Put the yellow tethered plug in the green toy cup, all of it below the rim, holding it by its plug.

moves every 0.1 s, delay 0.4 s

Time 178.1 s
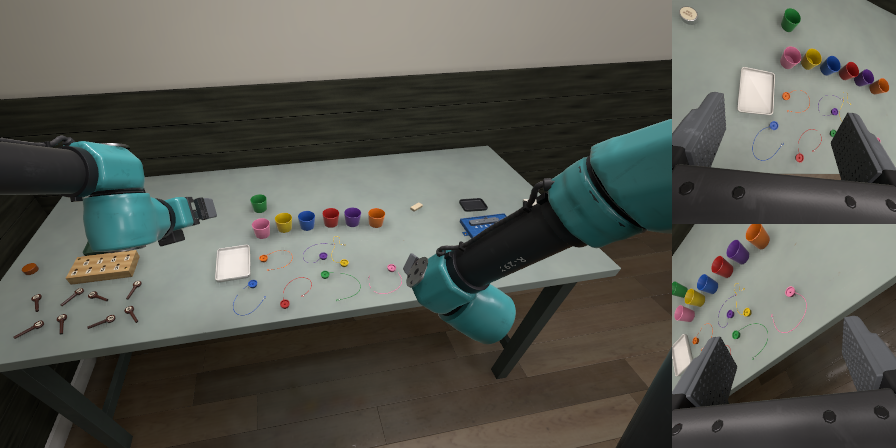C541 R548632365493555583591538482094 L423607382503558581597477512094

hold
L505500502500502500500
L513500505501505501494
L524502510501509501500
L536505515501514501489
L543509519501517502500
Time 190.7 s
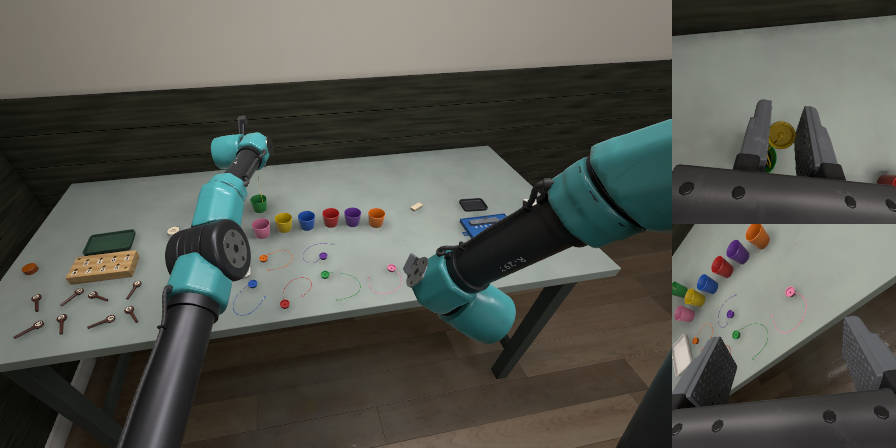C541 R548632365493555583591538482094 L436635486515557581598500482024

L503504498
L502504498
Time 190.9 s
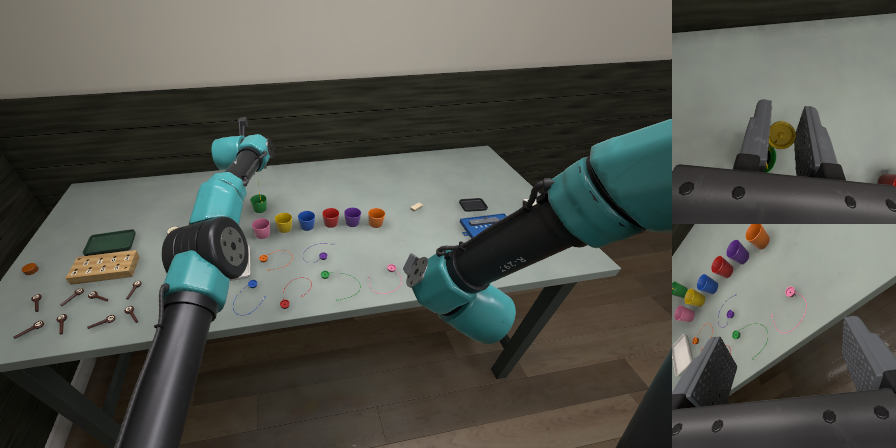C541 R548632365493555583591538482094 L437636486515557581598500482024

L502505498
L502505498
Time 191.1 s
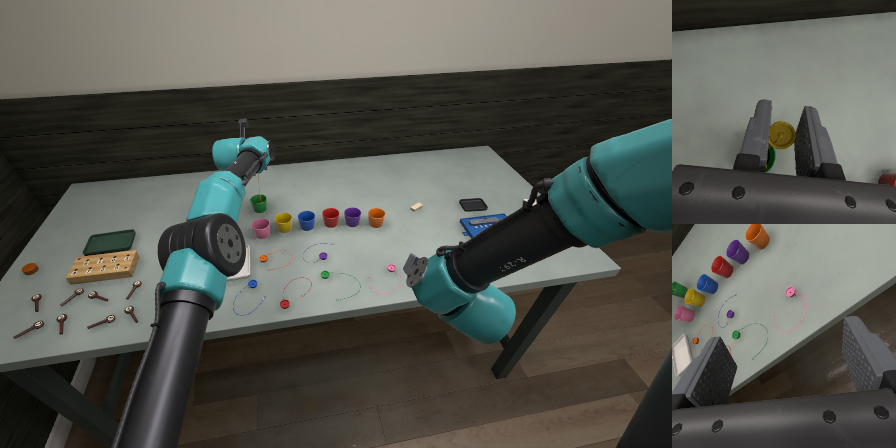C541 R548632365493555583591538482094 L437637486515557581598500481024

L503506497
L503505497
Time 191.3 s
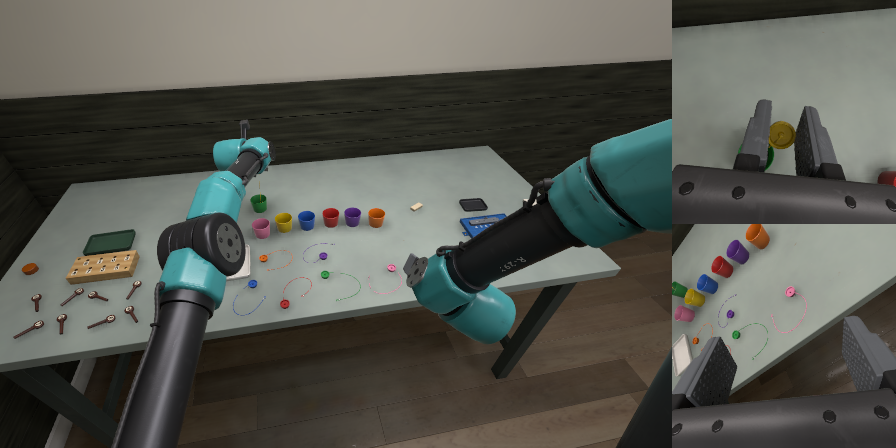C541 R548632365493555583591538482094 L438638485516558580598500481024

L503506498
L503505498
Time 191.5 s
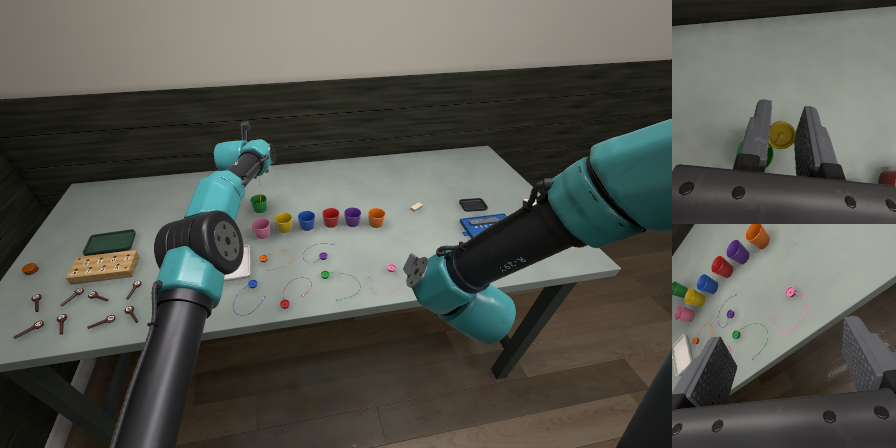C541 R548632365493555583591538482094 L438639485516558580598500481024

L503506498499500500500
L502505498
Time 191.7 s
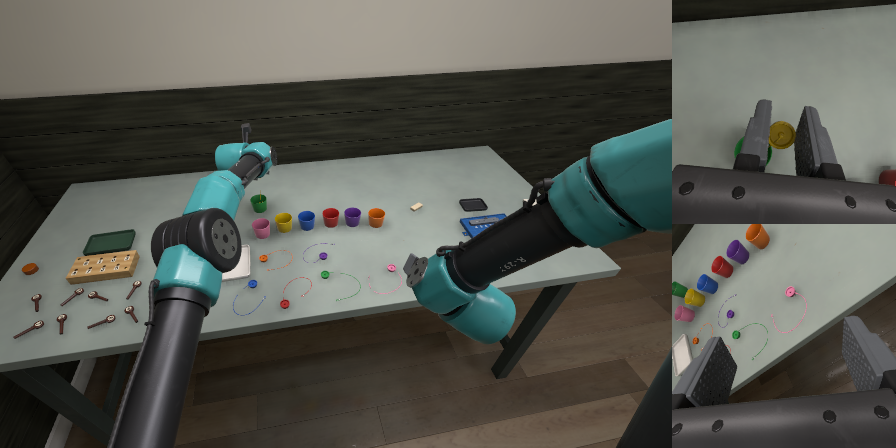C541 R548632365493555583591538482094 L439640484516558580598500481024

L501506499
L500505499
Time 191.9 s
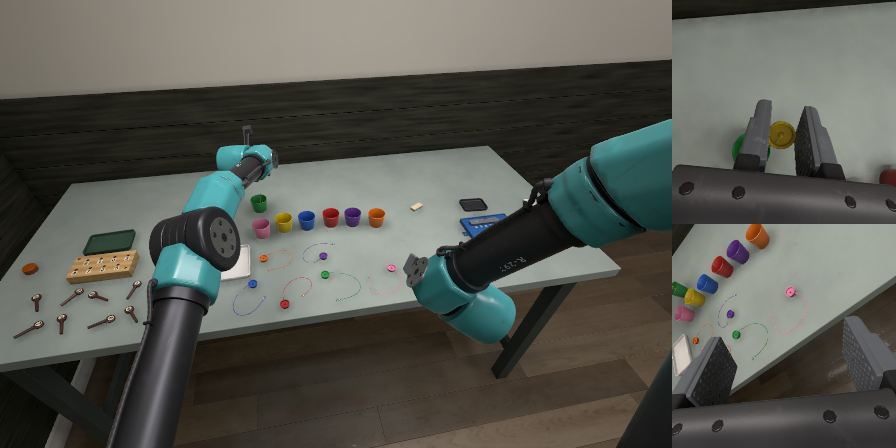C541 R548632365493555583591538482094 L440642484516558580598500481024

L500507499
L499505500
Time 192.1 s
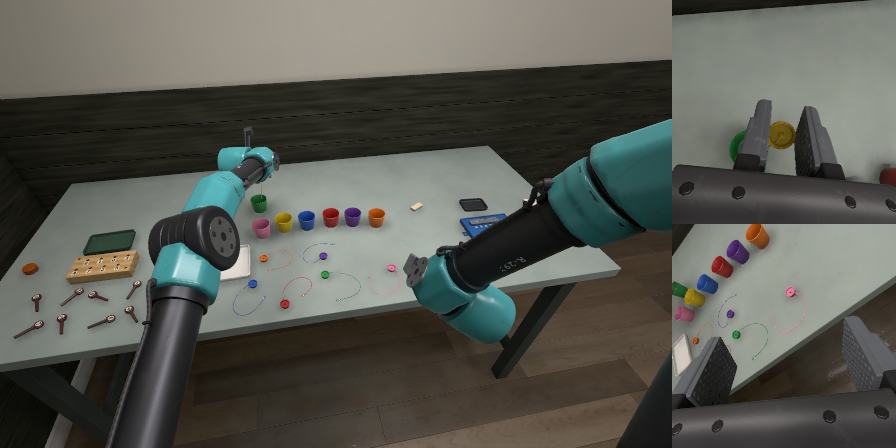C541 R548632365493555583591538482094 L440643483516558580598500481024

L499506500
L499505500
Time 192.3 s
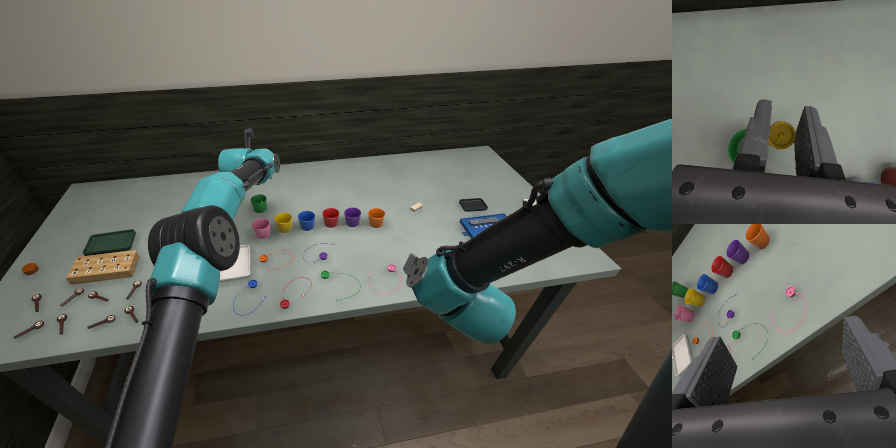C541 R548632365493555583591538482094 L440644483516558580598500481024

L500505500
L500505499499500500500
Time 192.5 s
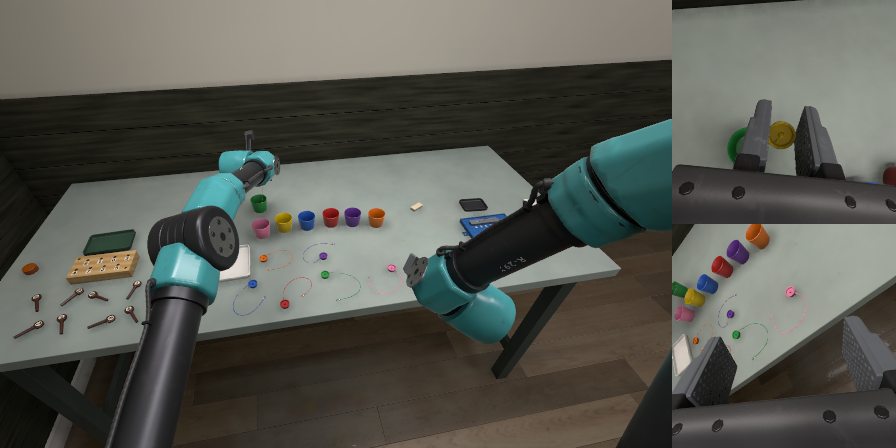C541 R548632365493555583591538482094 L440645483516558580598500481024

L499506499
L499506500
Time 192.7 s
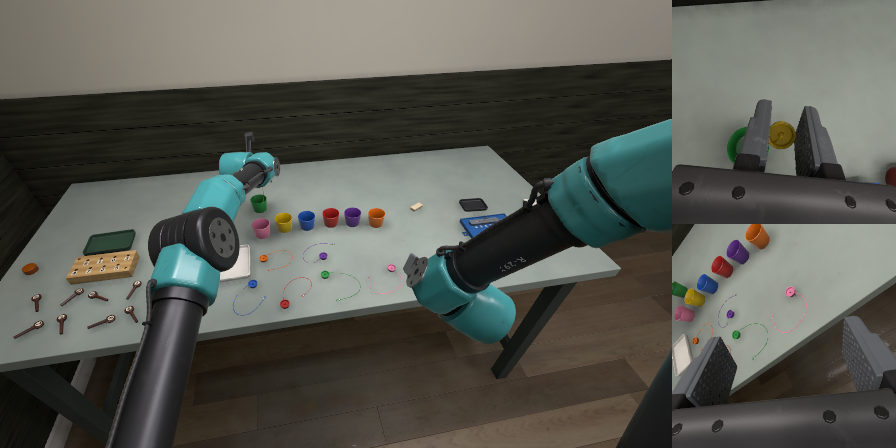C541 R548632365493555583591538482094 L440646483516558580598500481024

L500510500
L499513499
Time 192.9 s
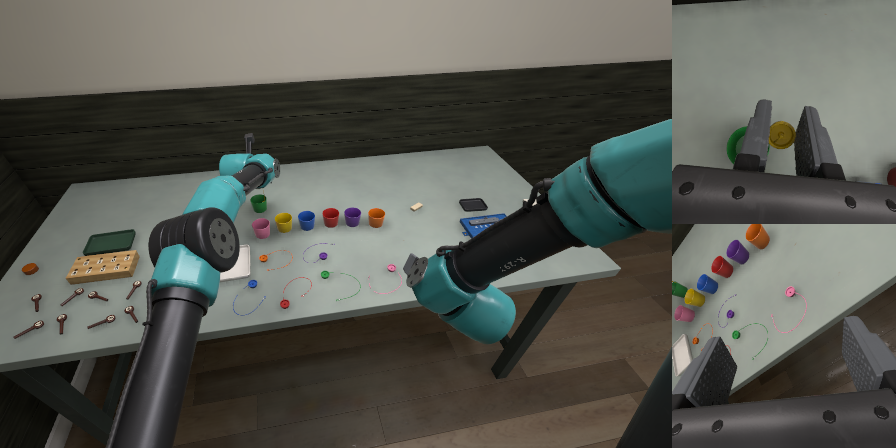C541 R548632365493555583591538482094 L440648483516559579598500481024

L499517498
L499518498
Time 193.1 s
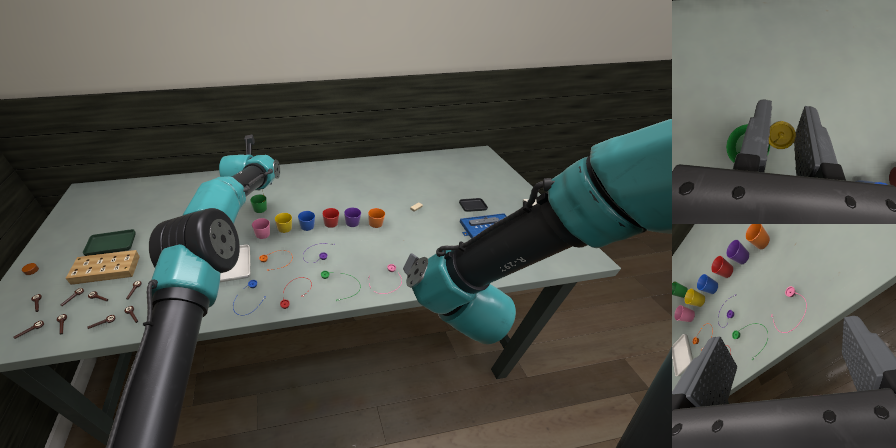C541 R548632365493555583591538482094 L440649483516559579598500481024

L499520499
L497519499500499500500
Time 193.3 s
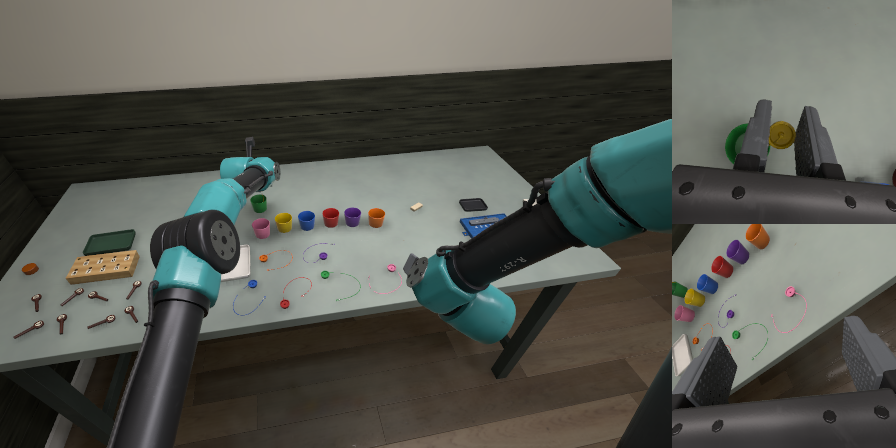C541 R548632365493555583591538482094 L440652483516559579598500481024

L490516498
L483512498500499500500
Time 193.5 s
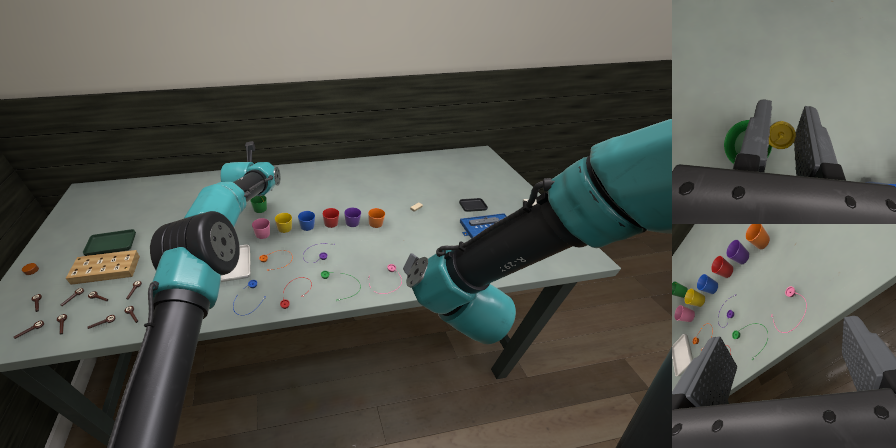C541 R548632365493555583591538482094 L439657482516559579598500481024

L481509499
L485507500
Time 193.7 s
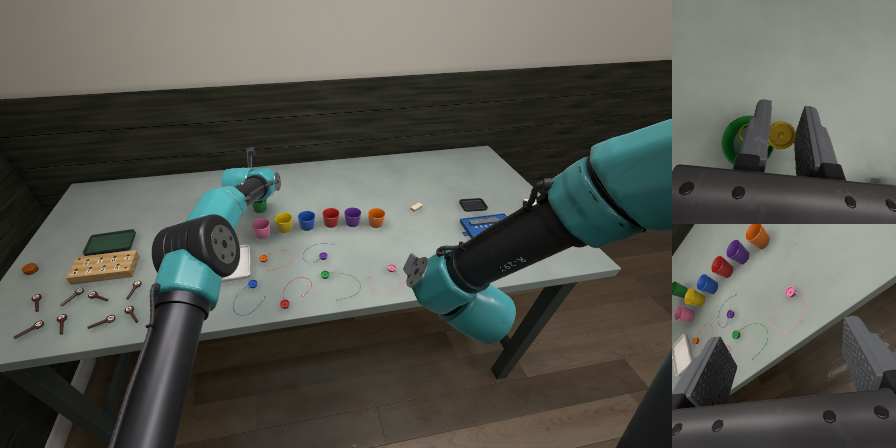C541 R548632365493555583591538482094 L439660482515559579598500481024

L491504500
hold
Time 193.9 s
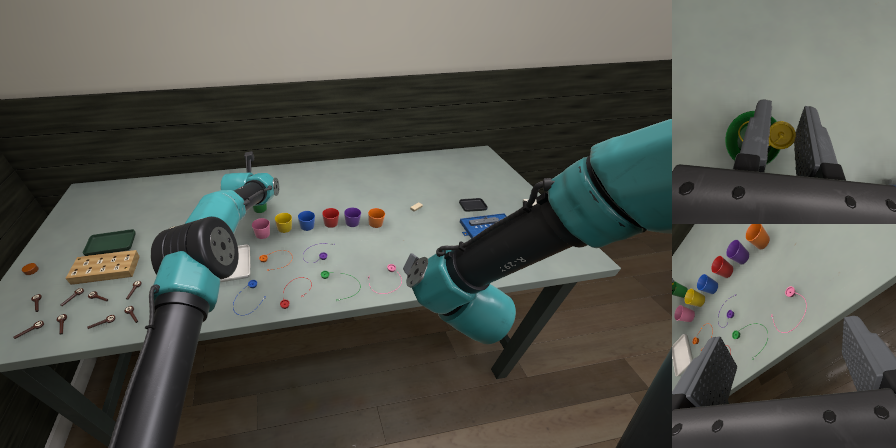C541 R548632365493555583591538482094 L435663482515559580598500482024

hold
hold
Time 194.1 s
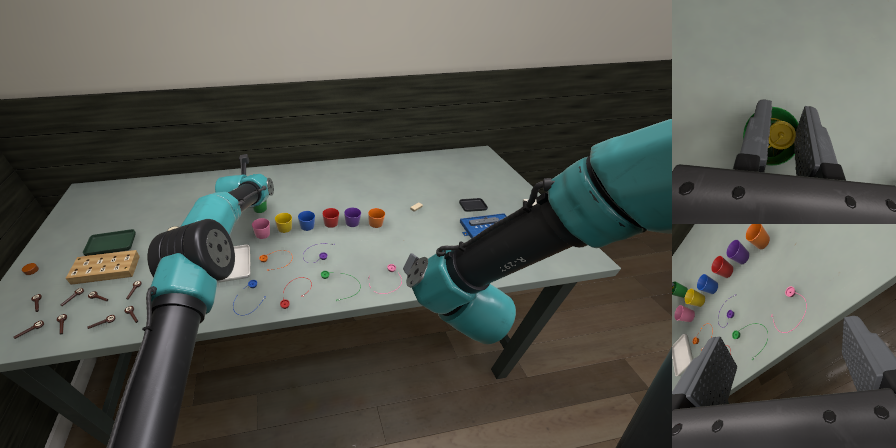C541 R548632365493555583591538482094 L432664482515559579598500482024

hold
hold
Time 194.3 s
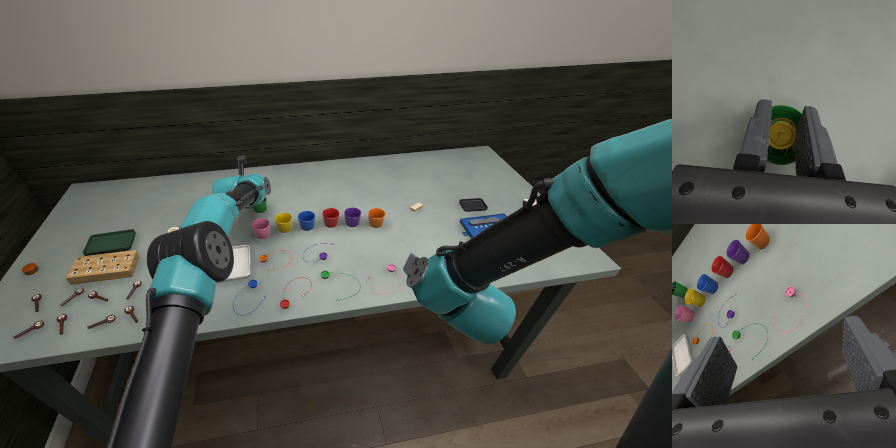C541 R548632365493555583591538482094 L431665481515559579598500482024

hold
hold
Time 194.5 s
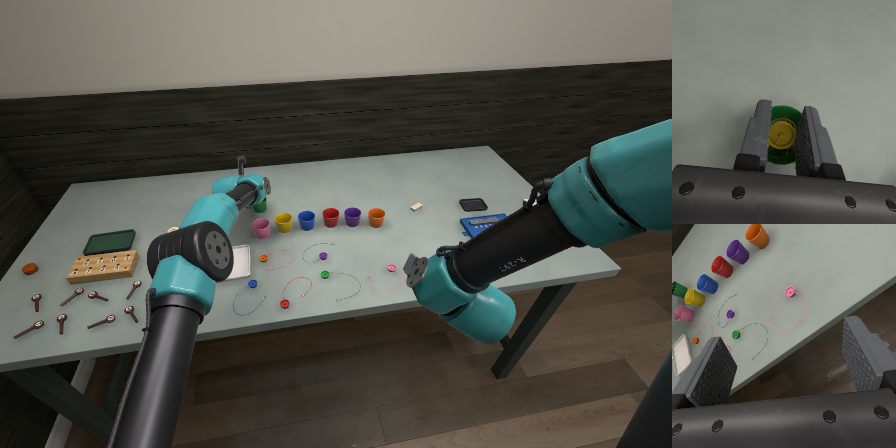C541 R548632365493555583591538482094 L431665481515559579598500482024

hold
hold
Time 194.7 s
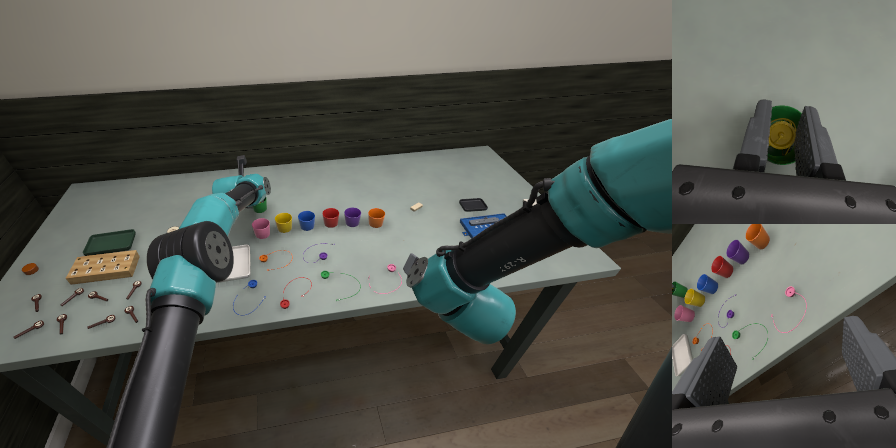C541 R548632365493555583591538482094 L431665481515559579598500482024

hold
hold
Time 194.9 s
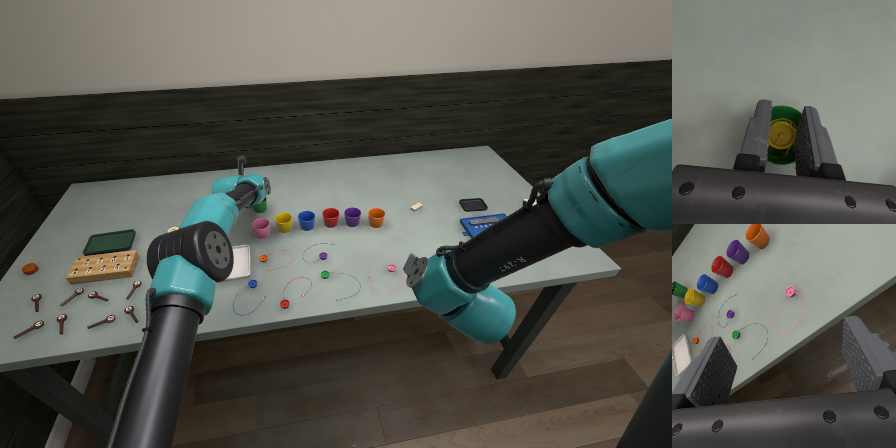C541 R548632365493555583591538482094 L431665481515559579598500482024

hold
hold
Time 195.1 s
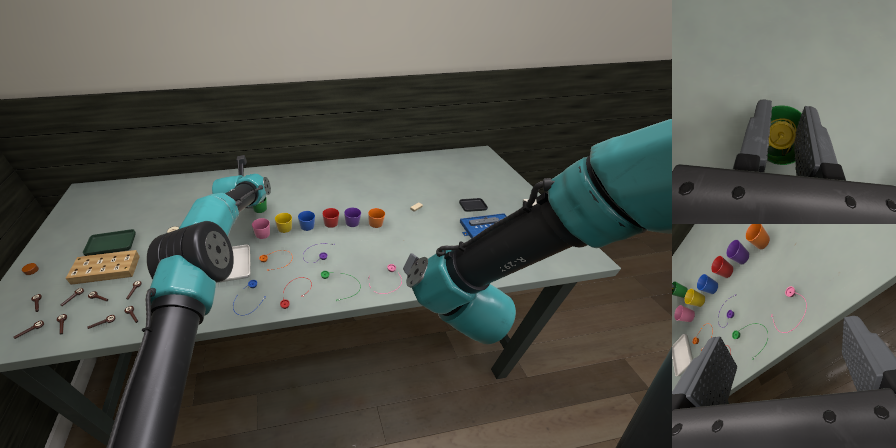C541 R548632365493555583591538482094 L431665481515559579598500482024

hold
hold
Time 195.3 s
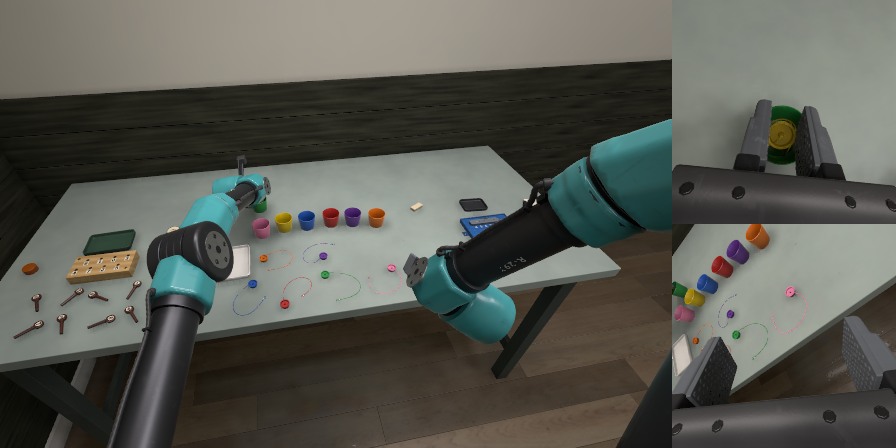C541 R548632365493555583591538482094 L431664481515559579598500482024

hold
hold
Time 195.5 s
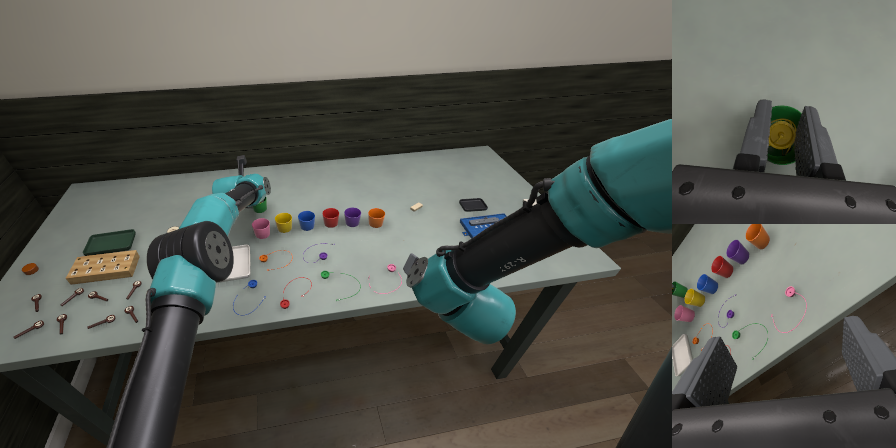C541 R548632365493555583591538482094 L431664481515559579598500482024

hold
L500500500500500500512
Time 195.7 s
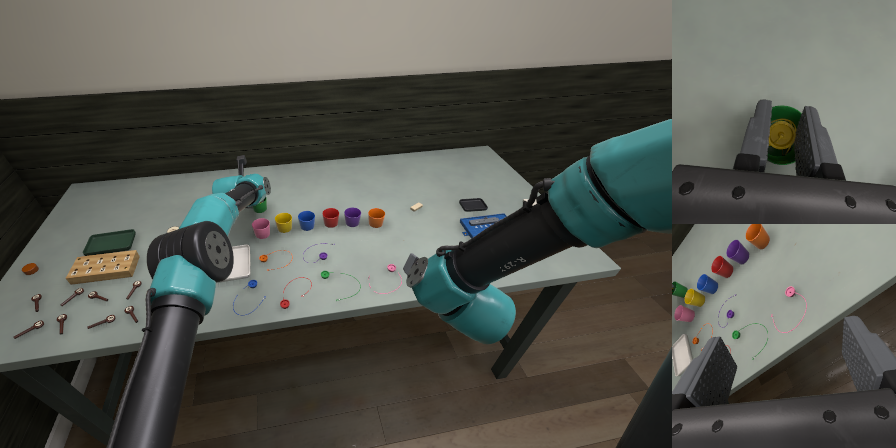C541 R548632365493555583591538482094 L431665481515559579598500482024

hold
hold
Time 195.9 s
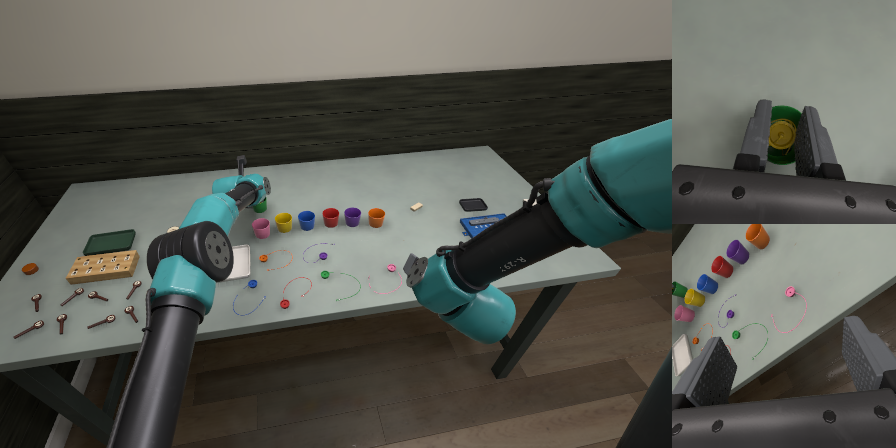C541 R548632365493555583591538482094 L431665481515559579598500482024

hold
L500500500500500500505
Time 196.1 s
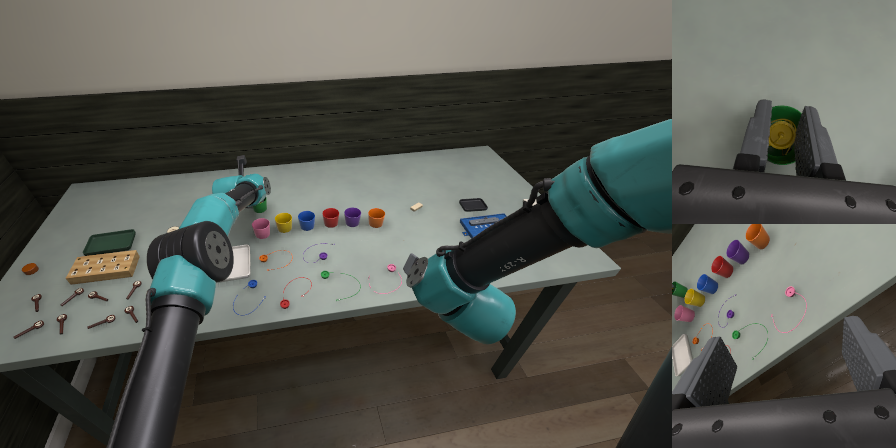C541 R548632365493555583591538482094 L431665481515559579598500482027

L500495500
L500488499501500500513
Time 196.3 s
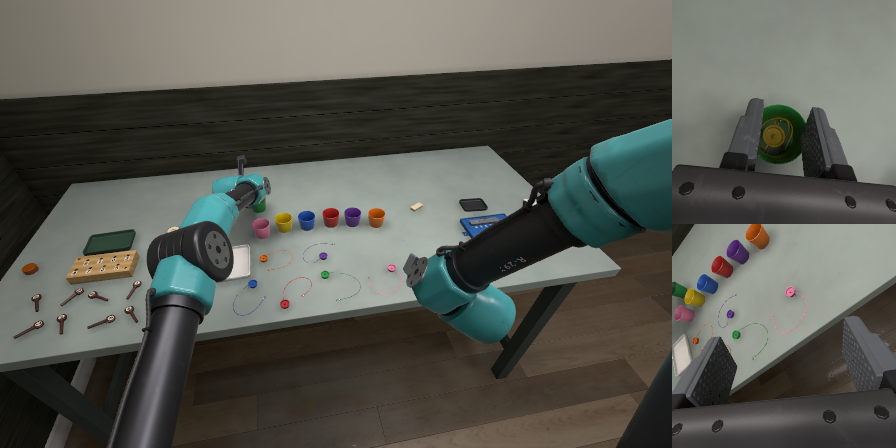C541 R548632365493555583591538482094 L431665481515559579598500482036

L499478496
L499471492501501500518
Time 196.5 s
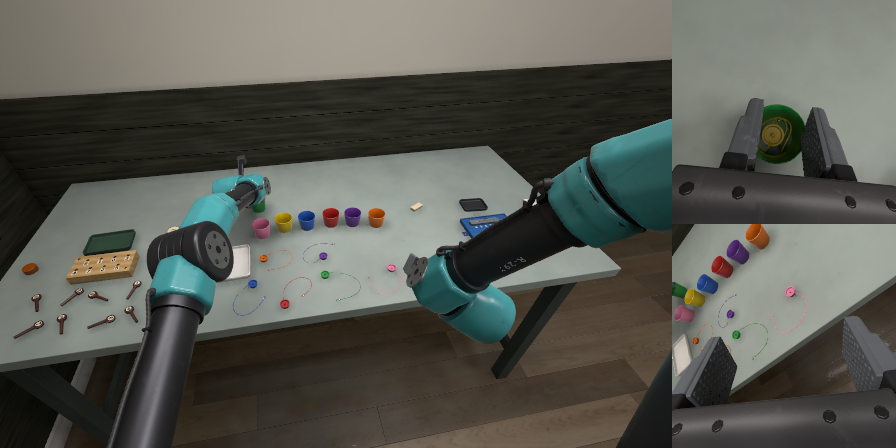C541 R548632365493555583591538482094 L431665481515559579598500482041

L498465486501502500500
L497468480499502500508
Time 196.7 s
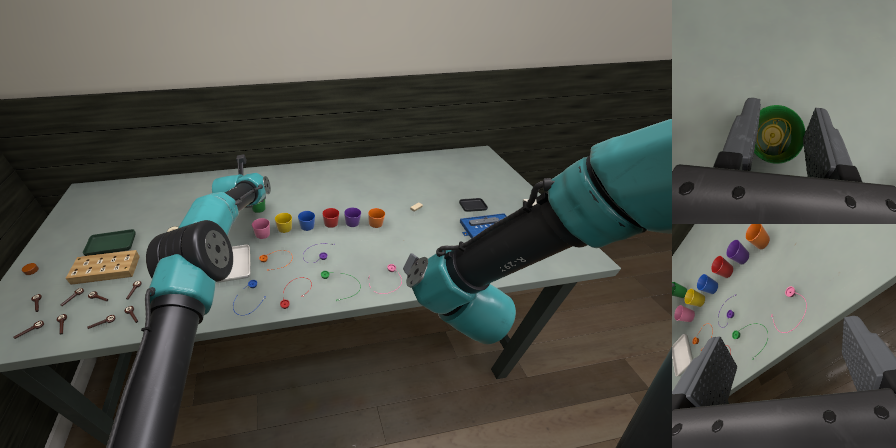C541 R548632365493555583591538482094 L431662481514558580598500482049

L497471478499502500500
L497478481499502500500
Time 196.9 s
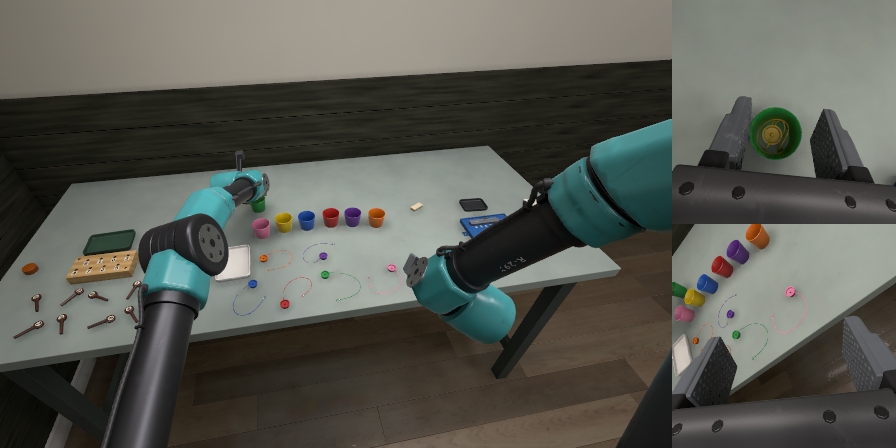C541 R548632365493555583591538482094 L431656480515558580598500482062

L498485485
L498490489
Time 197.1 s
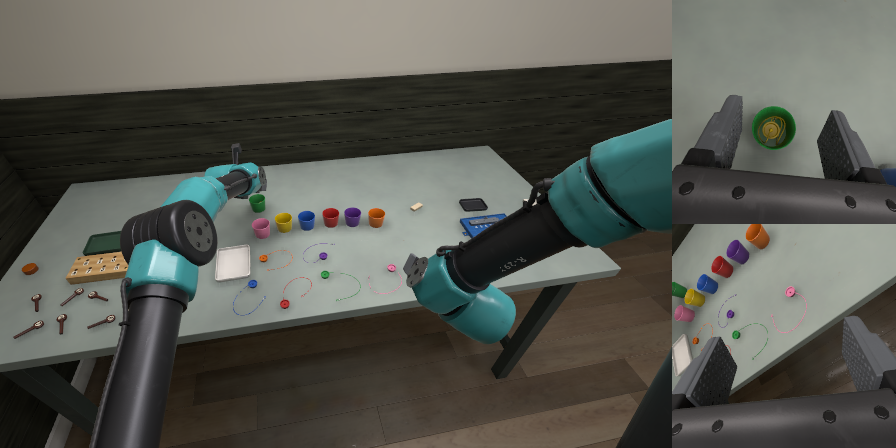C541 R548632365493555583591538482094 L430649476516558580598500480070

L499495494
hold
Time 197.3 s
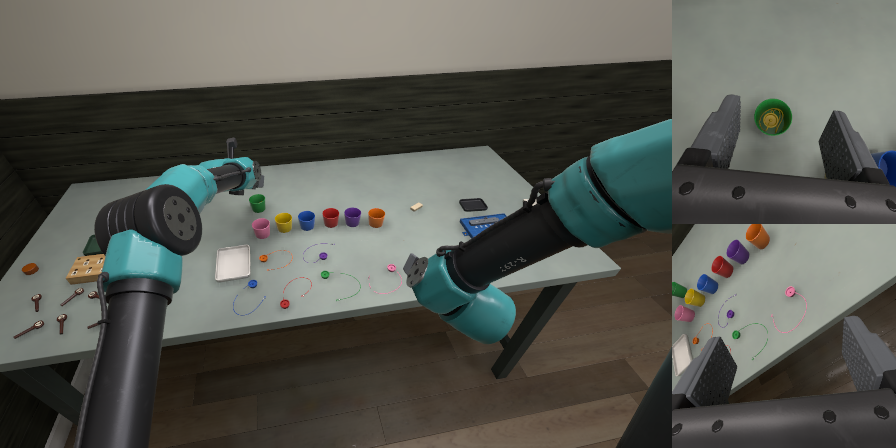C541 R548632365493555583591538482094 L429643470517558579598500479070

hold
hold
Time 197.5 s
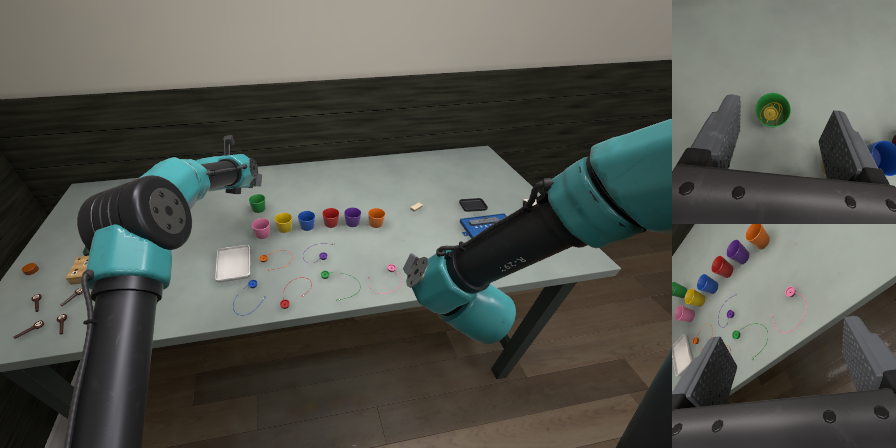C541 R548632365493555583591538482094 L429641469517558579598500479070

hold
hold
